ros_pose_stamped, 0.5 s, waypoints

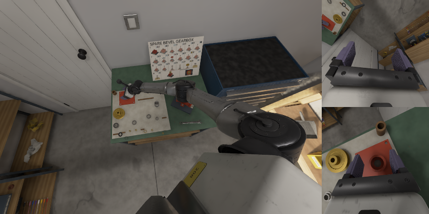R 690 -127 893, 58 47 -67, 63 -78 0, 67. L 487 395 1433, 0 0 -100, 0 100 0, 94. Base. Head -45 68. Camera 200 -40 1628, 27 -26 -93, -71 -71 0
right_pose: {position: {x: 0.6899, y: -0.1274, z: 0.8934}, orientation: {x: -0.861, y: -0.306, z: -0.383, w: 0.135}}
right_gripper: {position: 0.0667}
left_pose: {position: {x: 0.4867, y: 0.3946, z: 1.4326}, orientation: {x: 0.000, y: 1.000, z: 0.000, w: 0.000}}
left_gripper: {position: 0.0940}
base: {forward: 0.0000, left: 0.0000, turn_left: 0.000}
head: {pan: -0.784, tilt: 1.187}

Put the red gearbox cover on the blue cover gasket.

right_pose: {position: {x: 0.6894, y: -0.1264, z: 0.8591}, orientation: {x: -0.861, y: -0.306, z: -0.383, w: 0.135}}
left_pose: {position: {x: 0.4863, y: 0.3947, z: 1.4326}, orientation: {x: 0.000, y: 1.000, z: 0.000, w: 0.000}}
